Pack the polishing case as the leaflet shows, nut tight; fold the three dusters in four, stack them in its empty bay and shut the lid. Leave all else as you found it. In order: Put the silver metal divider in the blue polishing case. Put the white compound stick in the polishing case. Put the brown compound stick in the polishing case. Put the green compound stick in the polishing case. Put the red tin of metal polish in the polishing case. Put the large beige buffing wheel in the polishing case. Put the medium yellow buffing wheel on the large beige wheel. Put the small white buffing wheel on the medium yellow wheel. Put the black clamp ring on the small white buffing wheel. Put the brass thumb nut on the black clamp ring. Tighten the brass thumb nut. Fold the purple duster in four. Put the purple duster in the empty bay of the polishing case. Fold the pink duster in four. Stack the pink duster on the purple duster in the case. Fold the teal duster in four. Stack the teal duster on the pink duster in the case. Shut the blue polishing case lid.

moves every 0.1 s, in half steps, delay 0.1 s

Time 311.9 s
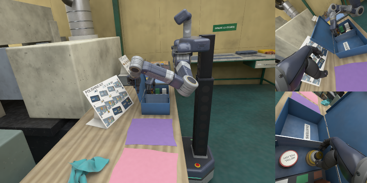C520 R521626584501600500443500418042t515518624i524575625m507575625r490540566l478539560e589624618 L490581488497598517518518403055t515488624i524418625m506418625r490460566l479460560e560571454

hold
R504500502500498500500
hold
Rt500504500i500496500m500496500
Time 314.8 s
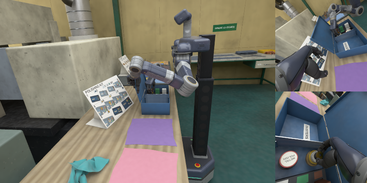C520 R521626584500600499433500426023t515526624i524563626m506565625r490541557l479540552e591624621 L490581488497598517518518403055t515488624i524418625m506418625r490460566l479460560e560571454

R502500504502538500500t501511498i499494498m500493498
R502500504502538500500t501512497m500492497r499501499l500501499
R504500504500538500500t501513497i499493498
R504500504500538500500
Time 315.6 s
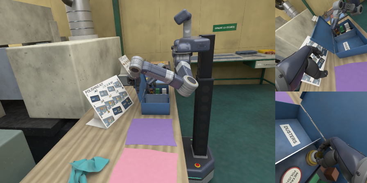C520 R520626584500600499403499474022t515527624i524563625m506565626r490543556l478542551e594624627 L490582488497598517518518403055t515488624i524418625m506418625r490460566l479460560e560571454

R506500502502538498500
R506500502500538500500
R506500502500538500500
R506500502500538498500
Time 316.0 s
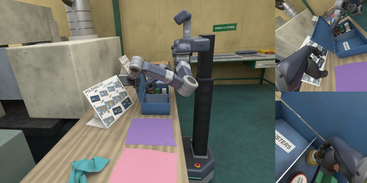C520 R520626584499600499400499504022t515527624i524563626m506565626r490543556l478542551e592624624 L490582488497598517518518403055t515488624i524418625m506418625r490460566l479460560e560571454

R506500502500538498500
R506500502500538498500
R506500502500538498500e499494460
R506500502500538498500
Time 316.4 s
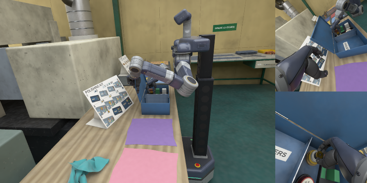C520 R520626584499600499405500532022t515527624i525563626m506565626r490543556l478542551e591624618 L490582488497598517518518403055t515488624i524418625m506418625r490460566l479460560e560571454

R508500503500538498500
R508500503502538498500
R506500500502538498500
R506500500500538498500
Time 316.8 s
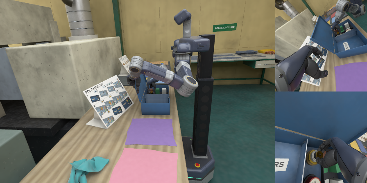C520 R520626584499600500419499558022t516528624i525563626m506565626r490543556l478542551e590622610 L490582488497598517518518403055t515488624i524418625m506418625r490460566l479460560e560571454

R508500503498538498500e499486458
R506500502500538498500e509482446
R508500501500538498500e516476439
R508500501500538498500e516472439
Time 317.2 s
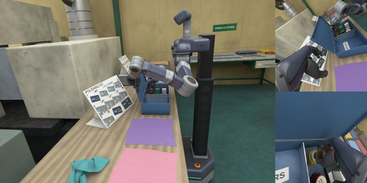C520 R520626584499600500439499579022t516527624i525563626m506565625r490543556l478542551e591619601 L490582488497598517518518403055t515488624i524418625m506418625r490460566l479460560e560571454

R508500501500536496500t500511497i498491497e512468441
R508500501500538496500e510466441
R508500499498538498500e508464442
R508500499498538498500e503462446
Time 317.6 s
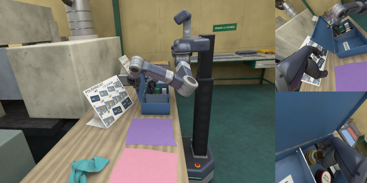C520 R520626584500600500464500593022t517527624i525563626m506564625r490543556l478542551e593613589 L490582488497598517518518403055t515488624i524418625m506418625r490460566l479460560e560571454

R508500499500538498500e501460448
R508500499500536498500e497460452
R508500499498522498500t498511497e498474470
hold
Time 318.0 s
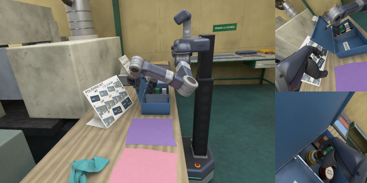C520 R521626585499600500490500599022t517527624i525563626m506564625r490543556l478542551e594605578 L490582488497598517518518403055t515488624i524418625m506418625r490460566l479460560e560571454

hold
Rt498508498i498494498m500494498
Rt499503499i499498499m500498499
Rt500499500i500501500m500501500
Rt500498500i500502500m500502500
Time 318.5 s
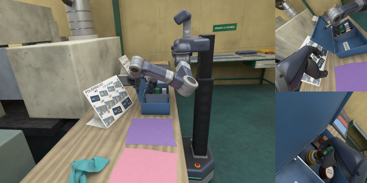C520 R521626585499600500491500600023t517527624i525564625m506564625r490543556l478542551e594604577 L490582488497598517518518403055t515488624i524418625m506418625r490460566l479460560e560571454

Rt500497500i500503500m500503500
Rt500496500i500503500m500505500
Rt499491500i500511499m500510500r500498503l500499504
Rt499494500i499511499r500499503l500499503
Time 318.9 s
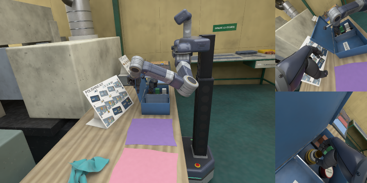C520 R521626584500600500491500600031t517523624i525569626m506569625r490543556l478542551e594604577 L490581488497598517518518403055t515488624i524418625m506418625r490460566l479460560e560571454

Ri499507500r500498506l501498506
Rt499499500i499501500r500499504l500500503
Rl500500503
Rr500500502l500500502
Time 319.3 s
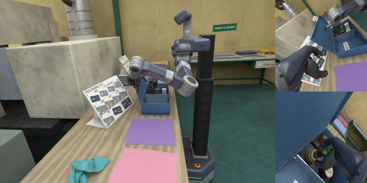C520 R521626584500600500491501600044t516518624i524577625m506576625r490541562l478540556e594604577 L490582488497598517518518403055t515488624i524418625m506418625r490460566l479460560e560571454

Rr500500502
Ri500499500r500500502
Rr500500502l501500501
Rr500500502
R502500502 L502494502
Rl500499501e502490504 L502486502e500488500
Re503484508 L504478502e500478500
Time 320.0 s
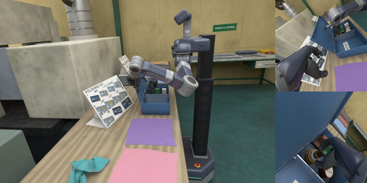C520 R521626584500600499491501600044t515518624i524576625m506576625r490541566l479540559e594604577 L490581488497598517518518403055t515488624i524418625m506418625r490460566l479460560e560571454

Re505478510 L504472502e500472500
Re505476510 L504466502e500468500
Re505472512 L502462502e498464500
Re505472512 L502462502e498462500
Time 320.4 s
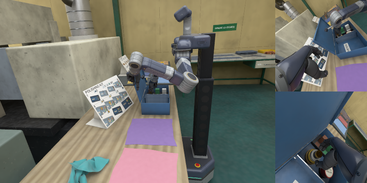C520 R521626584500600499491501600044t515518624i524576625m506576625r490541566l478539560e595600579 L490575488497598517518518403055t515488624i524418625m506418625r490460566l479460560e560565454

Re505472510 L502462502e500464500
Re503474510 L502464500e500466500
Re501476508 L504470500e500470500
R502498500e502482506 L504476502e500478500
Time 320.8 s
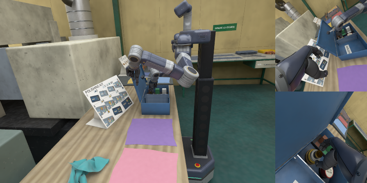C520 R521626584500600500491500600044t515518624i524576625m506576625r490541566l478539560e596594582 L490567488497598517518518403055t515488624i524418625m506418625r490460566l479460560e560556454

Re500488502 L502484502e498486500
L502492502
hold
hold
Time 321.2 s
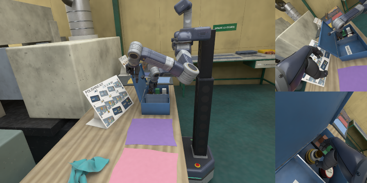C520 R521626584500600499491501600044t515518624i524576625m506576625r490541566l478539560e596591583 L490564488497598517518518403055t515488624i524418625m506418625r490460566l479460560e560553454

hold
R500498502502500502500
hold
R498500502
R496500502500496500500
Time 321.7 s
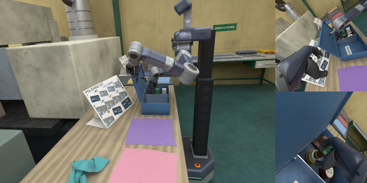C520 R521626584500600500491500600044t515518624i524576625m506576625r490541566l478539560e596591583 L490564488497598517518518403055t515488624i524418625m506418625r490460566l479460560e560553454

R498500502500474500500
R502500502500450500500
R504500502500440500500e519542571
R504498502500438500500e500548592
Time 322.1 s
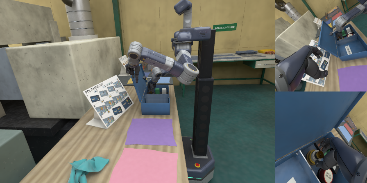C520 R520626584500600501466499594044t515518624i524576625m506576625r490541566l478539560e598595588 L490564488497598517518518403055t515488624i524418625m506418625r490460566l479460560e560553454

R502498502500438500500e487546603
R500498502500438500500e479538605
R500498502500438500500e478528601
R502500502498438500500
